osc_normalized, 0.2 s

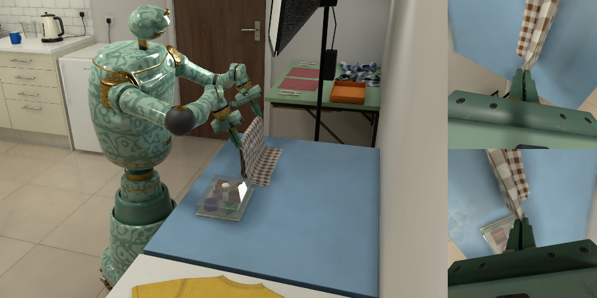R 477 -86 949, 45 -2 -89, 89 -4 45, 2. L 491 242 950, 47 -2 -88, -88 5 -47, 2. Base. Camera 830 -1545 1638, -25 87 -43, 96 26 -2

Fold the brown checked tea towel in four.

[-0.096, 0.004, -0.090, 0.004, 0.032, 0.002, 0.95, -0.095, 0.007, -0.097, 0.004, 0.033, 0.004, 0.94, 0.000, 0.000, 0.000]
